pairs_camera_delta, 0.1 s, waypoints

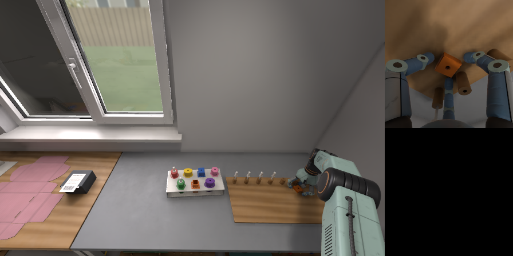R 612 347 845, -1 81 58, -26 -57 78, 59, tips 0 -37 146, 32 19 147, -32 19 147. Base. Camera 799, 0 -81 -58

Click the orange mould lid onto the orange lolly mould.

position x=+0 y=+0 z=+0 grip=-16 thumb thumb_x=+0 thumb_y=+11 thumb_z=+0 index index_x=-10 index_y=-6 index_z=+0 middle middle_x=+10 middle_y=-6 middle_z=+0 | base forward=+0 left=+0 turn_left=+0.0
